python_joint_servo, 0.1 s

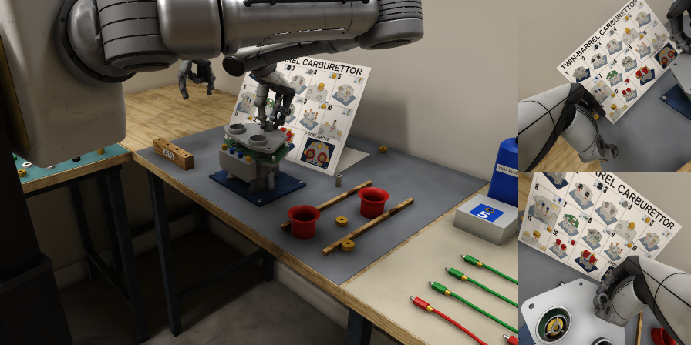R joints 79 55 -91 134 50 -80 114, 536 -106 152, -18 7 -98, 97 -17 -19, 16, tips 16 34 134, 26 66 135, 6 66 135, -11 46 60. L joints 103 66 -128 137 25 -47 107, 547 164 182, 0 0 -100, -96 27 0, 36, tips 13 -15 134, 16 -87 135, 7 -47 80, -11 -43 71. Torso joints 765. Base. Camera -284 -764 537, 68 58 -45, 64 -77 -2
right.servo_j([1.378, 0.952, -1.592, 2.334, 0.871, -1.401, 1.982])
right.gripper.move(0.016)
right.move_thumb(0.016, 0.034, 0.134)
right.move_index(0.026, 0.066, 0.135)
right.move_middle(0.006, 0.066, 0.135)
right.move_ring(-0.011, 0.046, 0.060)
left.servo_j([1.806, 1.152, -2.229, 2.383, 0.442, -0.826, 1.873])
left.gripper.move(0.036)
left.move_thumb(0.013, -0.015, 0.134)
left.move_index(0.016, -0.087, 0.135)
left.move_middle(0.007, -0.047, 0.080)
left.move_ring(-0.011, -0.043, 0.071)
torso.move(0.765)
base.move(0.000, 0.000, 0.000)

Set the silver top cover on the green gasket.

right.servo_j([1.370, 0.952, -1.591, 2.330, 0.861, -1.389, 1.975])
right.gripper.move(0.001)
right.move_thumb(0.015, 0.056, 0.126)
right.move_index(0.024, 0.054, 0.131)
right.move_middle(0.006, 0.056, 0.131)
left.servo_j([1.805, 1.153, -2.229, 2.383, 0.441, -0.826, 1.874])
left.gripper.move(0.037)
left.move_thumb(0.013, -0.014, 0.134)
